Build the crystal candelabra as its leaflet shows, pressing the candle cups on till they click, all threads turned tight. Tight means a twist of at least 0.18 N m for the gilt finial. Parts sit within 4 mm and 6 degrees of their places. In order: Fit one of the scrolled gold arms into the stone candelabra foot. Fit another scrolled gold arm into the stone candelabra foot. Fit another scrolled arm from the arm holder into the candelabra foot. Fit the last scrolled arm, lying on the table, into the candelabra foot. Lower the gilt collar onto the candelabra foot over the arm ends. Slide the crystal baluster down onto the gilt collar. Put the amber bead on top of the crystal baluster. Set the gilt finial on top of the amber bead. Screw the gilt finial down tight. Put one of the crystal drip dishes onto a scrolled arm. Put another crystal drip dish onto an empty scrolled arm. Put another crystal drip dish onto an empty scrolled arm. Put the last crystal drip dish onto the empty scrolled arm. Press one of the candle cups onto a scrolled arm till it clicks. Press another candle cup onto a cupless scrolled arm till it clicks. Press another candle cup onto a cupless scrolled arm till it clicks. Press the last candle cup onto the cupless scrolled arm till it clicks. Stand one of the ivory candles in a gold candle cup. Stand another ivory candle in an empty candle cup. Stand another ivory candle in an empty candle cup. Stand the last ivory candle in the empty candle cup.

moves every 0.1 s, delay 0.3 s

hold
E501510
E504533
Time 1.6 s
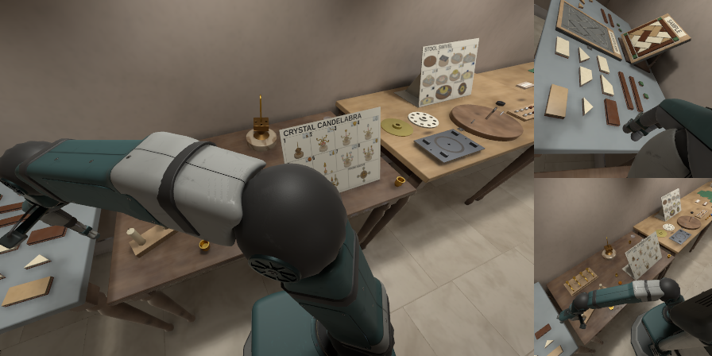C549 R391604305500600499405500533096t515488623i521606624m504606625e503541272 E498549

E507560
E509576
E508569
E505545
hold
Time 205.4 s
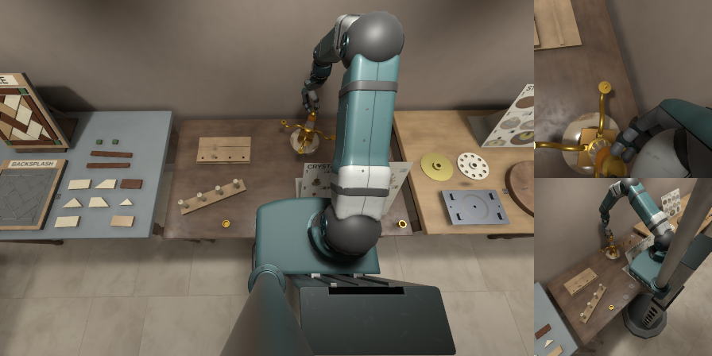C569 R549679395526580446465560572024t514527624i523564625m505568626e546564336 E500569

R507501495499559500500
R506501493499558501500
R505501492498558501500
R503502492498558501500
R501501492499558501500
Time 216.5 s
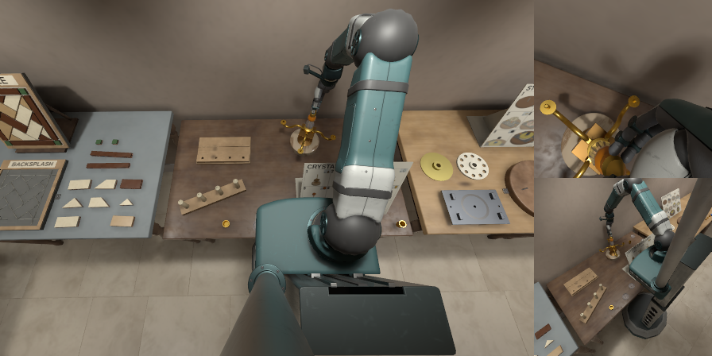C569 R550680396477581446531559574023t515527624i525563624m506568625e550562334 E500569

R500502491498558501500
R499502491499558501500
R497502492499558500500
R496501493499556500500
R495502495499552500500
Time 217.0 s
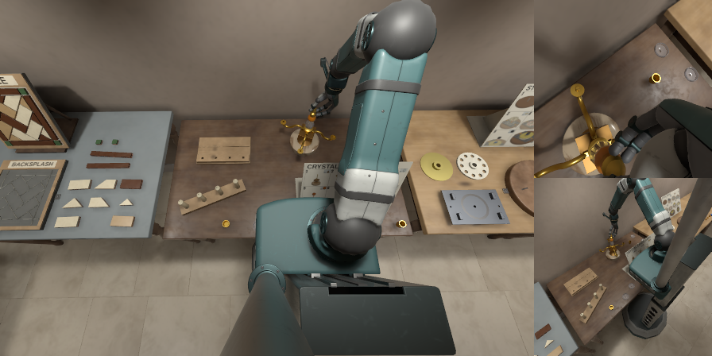C569 R551680394440580501580560500023t516527624i525563624m506568625e551557329 E500569

R494502496499546500500
R495501497499539500500
R495501498500533500500
R496501499501525500500
R497502499501518500500
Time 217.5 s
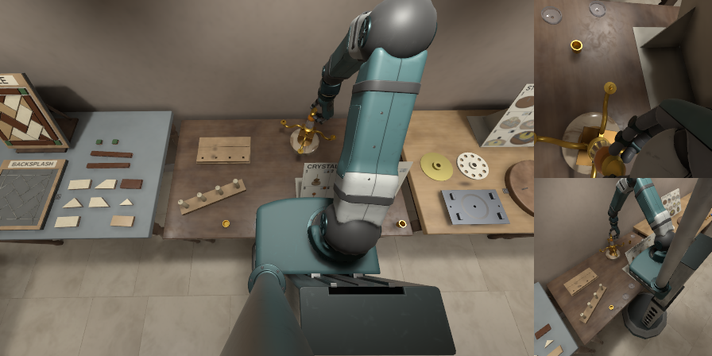C569 R551680393467580550544560433023t516527624i525563624m506568625e547553327 E500569

R498501500500511500500
R499501500500505500500
hold
hold
Rt503524492i498492498m500486494
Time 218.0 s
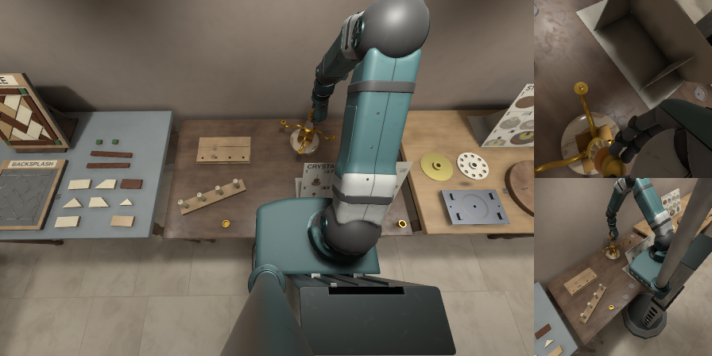C569 R550680393491580559512559420023t515527624i525563624m506568625e545553327 E500569

Rt501508498i499497499m500495498
Rt500499500i500501500m500501500
Rt500497500i500503500m500503500
Rt500495500i500506500m500506500
Rt500490499i500513500m500510500
Rt500491500i499513501m500506500
Rt500495500i499508501
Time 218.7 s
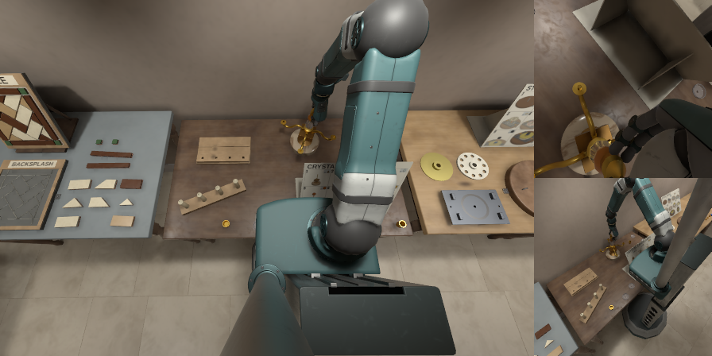C569 R550680393492580559511560421028t516524624i525564624m506569625e545553327 E500569

Rt500500501i499502501
hold
R500500500500499500500i500499500
R501500500500494500500t500501500
R502500500500487500500
R503500501500479500500
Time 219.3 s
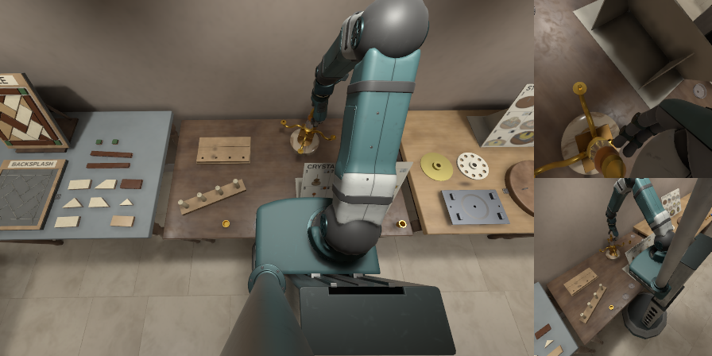C569 R550680393491580559511560421045t515517625i524577626m506576625e545553327 E500569

R503500501500472500500
R504500502500465500500
R504500503500459500500
R504500504500452500500
R503500506501447500500
